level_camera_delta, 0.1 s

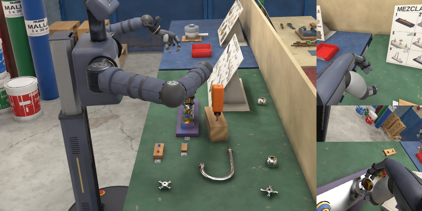R 93 763 1587, 0 100 0, -53 0 85, 32, tips 16 21 124, 23 68 126, 6 69 125, -10 43 56, -22 42 51. L 52 665 2102, 25 87 -43, -86 0 -51, 38, tips 15 -21 124, 23 -74 125, 6 -73 126, -10 -41 66, -21 -39 60. Base. Camera 838, -2 43 90, 100 6 0

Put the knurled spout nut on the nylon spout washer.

R500504500500500500485t501521495i498489497m501491497r500500500l500500500 L500500500t501500500r500500499l501500499 B500500500
